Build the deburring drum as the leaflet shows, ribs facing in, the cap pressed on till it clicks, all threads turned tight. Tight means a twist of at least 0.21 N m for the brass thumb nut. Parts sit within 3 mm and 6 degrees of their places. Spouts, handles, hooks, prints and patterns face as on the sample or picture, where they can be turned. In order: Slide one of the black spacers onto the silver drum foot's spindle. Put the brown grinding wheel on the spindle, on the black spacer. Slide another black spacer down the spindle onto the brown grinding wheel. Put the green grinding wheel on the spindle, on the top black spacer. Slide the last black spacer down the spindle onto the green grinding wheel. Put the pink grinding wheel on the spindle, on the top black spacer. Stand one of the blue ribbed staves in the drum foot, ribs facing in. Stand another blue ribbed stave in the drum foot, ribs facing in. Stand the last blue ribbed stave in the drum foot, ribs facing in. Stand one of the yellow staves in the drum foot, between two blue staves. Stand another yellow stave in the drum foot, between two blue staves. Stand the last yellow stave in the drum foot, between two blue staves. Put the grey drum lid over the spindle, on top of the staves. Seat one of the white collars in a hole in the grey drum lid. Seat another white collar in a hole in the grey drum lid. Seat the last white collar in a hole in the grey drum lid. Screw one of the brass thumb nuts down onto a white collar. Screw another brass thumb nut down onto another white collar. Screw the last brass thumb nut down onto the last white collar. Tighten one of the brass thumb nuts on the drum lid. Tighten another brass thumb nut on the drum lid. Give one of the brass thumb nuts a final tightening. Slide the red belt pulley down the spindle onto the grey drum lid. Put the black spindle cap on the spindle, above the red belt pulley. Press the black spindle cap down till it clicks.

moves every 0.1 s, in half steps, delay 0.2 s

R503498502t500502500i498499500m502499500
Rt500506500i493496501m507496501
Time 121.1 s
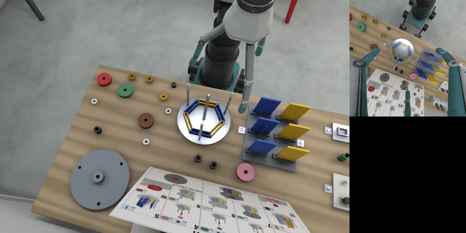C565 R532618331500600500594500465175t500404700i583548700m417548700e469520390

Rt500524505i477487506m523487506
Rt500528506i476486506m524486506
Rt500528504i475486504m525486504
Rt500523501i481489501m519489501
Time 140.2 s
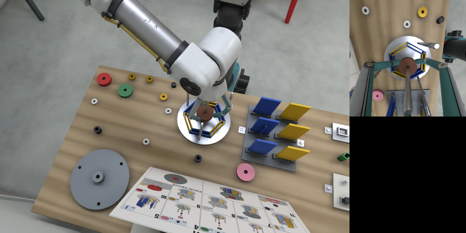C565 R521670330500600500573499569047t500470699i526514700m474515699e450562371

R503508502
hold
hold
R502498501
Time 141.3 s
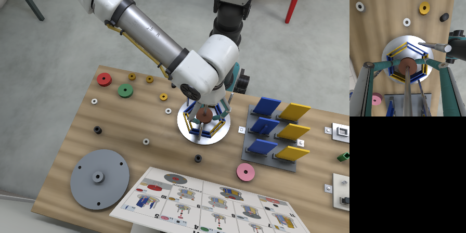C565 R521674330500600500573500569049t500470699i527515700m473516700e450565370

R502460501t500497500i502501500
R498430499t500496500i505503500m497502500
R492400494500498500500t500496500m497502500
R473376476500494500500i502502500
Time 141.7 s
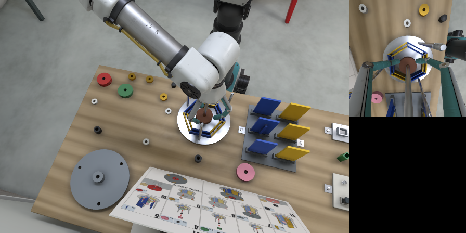C565 R521671330500600500573500569054t500467699i529516699m471517699e450563371

R453366456500490500500e476452540
R441370428502486501500
R443388405502482501500
R467438385502478501500
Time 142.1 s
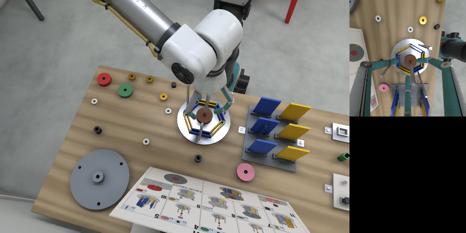C565 R517654326500600500571500570061t500463699i532519700m468519699e447556376

R494494375500478500500
R520556384499480502500
R533600403499484502500
R531622436
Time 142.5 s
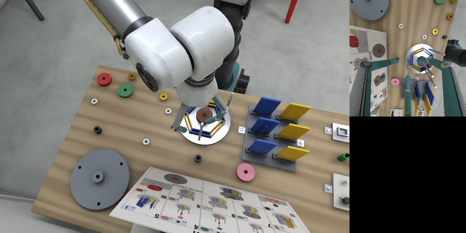C565 R510641310501600501563499578061t500463699i532519700m468519699e450555374

R523624465497494500500
R512600487
R506570499
R503538502
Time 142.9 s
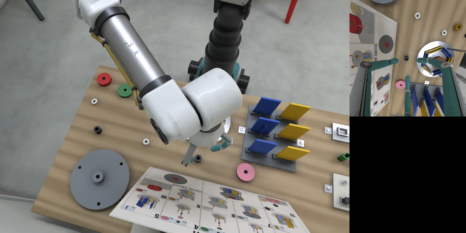C565 R514658296500600502557499582061t500463699i532519700m468519699e460567364

hold
hold
hold
hold
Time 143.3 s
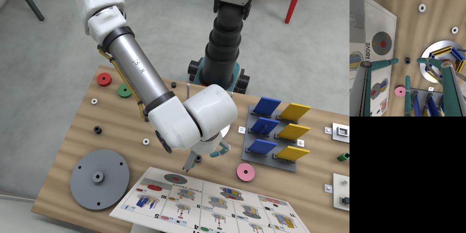C565 R515668296500600501557499582061t500463699i532519700m468519699e460572362

R502502501t500504501i496497500m504498501
R502510501
R502520501t500505500i495497500m504497500
R502528501t500506500i495498500m505497500
R502532501t500506500i495498500m505497500
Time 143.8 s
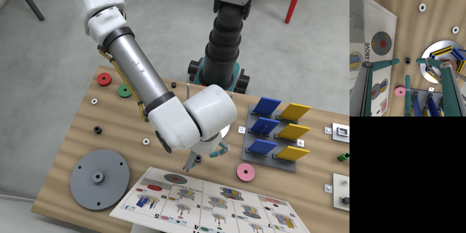C565 R515668296500600500557500582055t500466700i529517700m471517700e460572362

R502534501t500505500i495497500m504497500
R502536501t500506500i496497500m505497500e504518495
R503534502t500506500i496497500m505497500
R503530502t500506500i495497500m505498500
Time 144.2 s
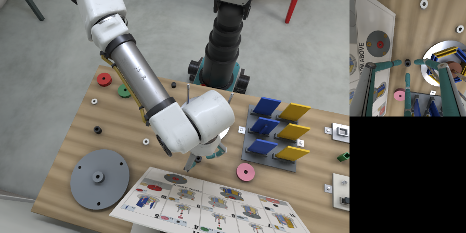C565 R515673296500600501557499582041t500474700i523514700m476514700e460575362

R504522501t500506500i495498500m505497500
R502516501t500506500i495498500m505497500
R502510501t500506500i495497500m505497500
R502506501t500506500i496497500m505497500
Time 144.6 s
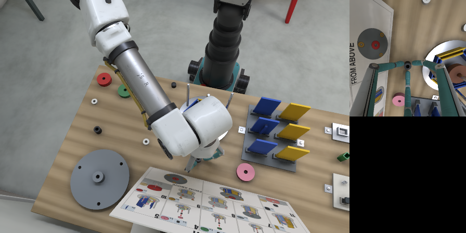C565 R515679296500600500557499582026t500482700i517510700m483510700e461577361

Rt500501500i499499500m501499500
Rt500505498i494497497m506496497
Rt500507497i490495496m510494496
hold
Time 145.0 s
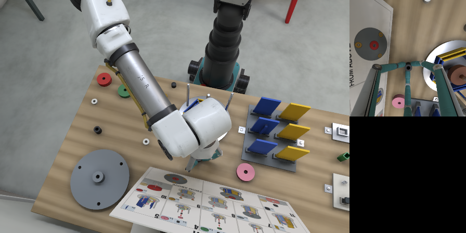C565 R515680296500600500557500582018t500486700i514508700m486508700e461578361

hold
Rm509495497
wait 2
R502482501
R502458501
R502416501
R503380502
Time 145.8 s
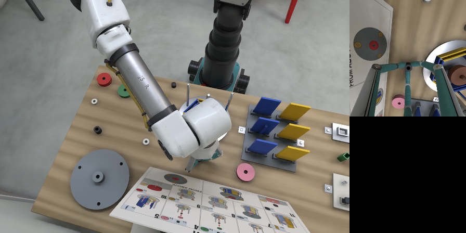C565 R515680296500600500557499582016t500488699i513508699m486508699e461578361

R505352506500502500500
R506340519500508500500
R510338547500524500500e484404540
R516340581500542500500
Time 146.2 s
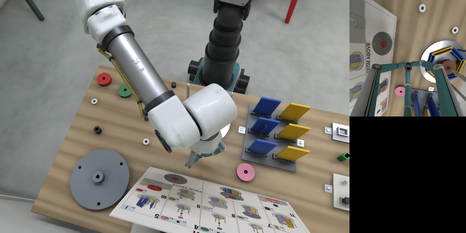C565 R515664296500600500557500582016t500488699i513508699m486508699e459570363

R522350612502560501500i491497497m509494497
R526370635502570501500
R526420638502572501500
R525474629503568500500
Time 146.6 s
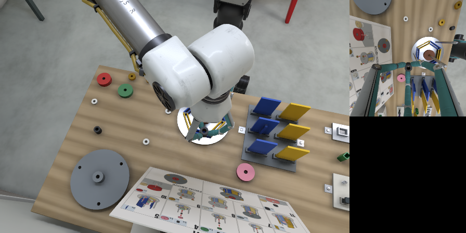C565 R517639306500600499571500570016t500488699i513508699m486508699e456553371

R520518596503550500500
R512538558503532500500
R507532525
hold
